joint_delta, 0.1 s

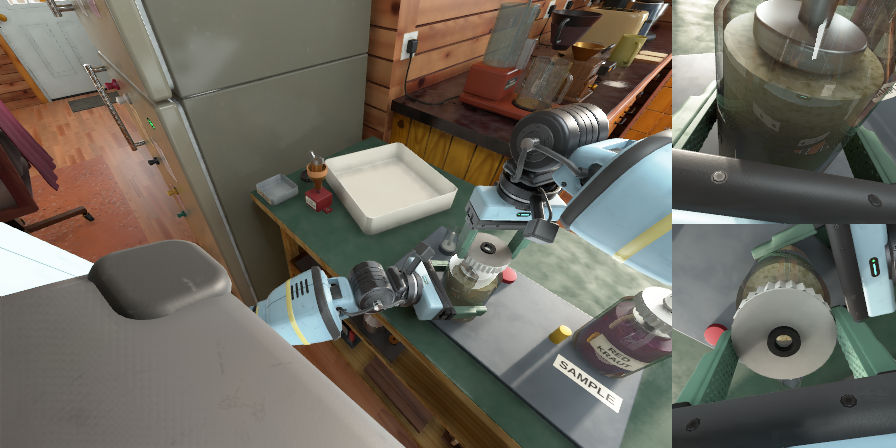R joints 113 -2 -83 59 -94 95 -158, 567 40 192, 0 1 -100, -62 79 1, 76. L joints 41 20 -35 102 -145 29 -9, 570 39 73, 71 -65 -25, -67 -74 0, 91. Torso joints 425. Base. Camera 168 51 556, 55 45 -70, 63 -78 0

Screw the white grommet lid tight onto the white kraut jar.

R492503496506495493512490 L500500500500500500500490
